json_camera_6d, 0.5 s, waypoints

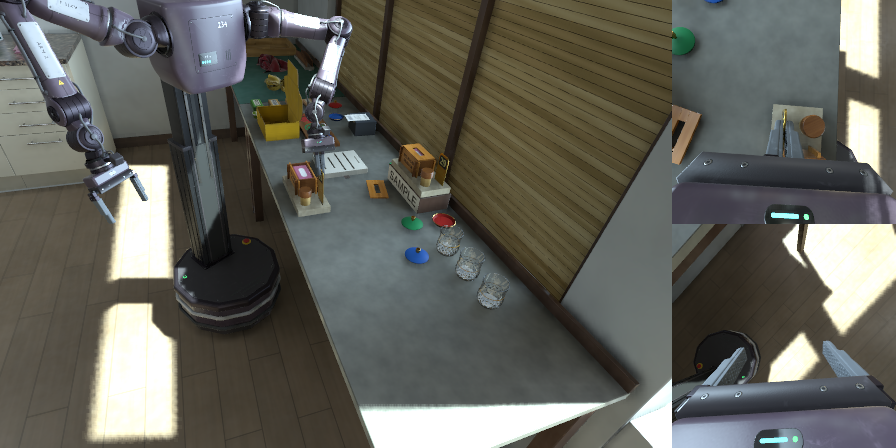R -586 -46 1128, 28 84 47, -40 55 -74, 110. L -55 -189 1452, 9 97 22, -94 16 -29, 3. Base. Camera 1691, 6 -79 -61
{"right": {"position": [-0.586, -0.046, 1.128], "rotation": [0.875, -0.019, -0.484, -0.396, 0.548, -0.737], "gripper": 0.110}, "left": {"position": [-0.055, -0.189, 1.452], "rotation": [0.316, 0.183, -0.931, -0.944, 0.159, -0.290], "gripper": 0.003}, "base": [0.000, 0.000, 0.000]}

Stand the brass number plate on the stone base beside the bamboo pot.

{"right": {"position": [-0.586, -0.046, 1.128], "rotation": [0.875, -0.019, -0.484, -0.396, 0.548, -0.737], "gripper": 0.110}, "left": {"position": [-0.055, -0.182, 1.457], "rotation": [0.323, 0.215, -0.922, -0.943, 0.157, -0.294], "gripper": 0.000}, "base": [0.000, 0.000, 0.000]}
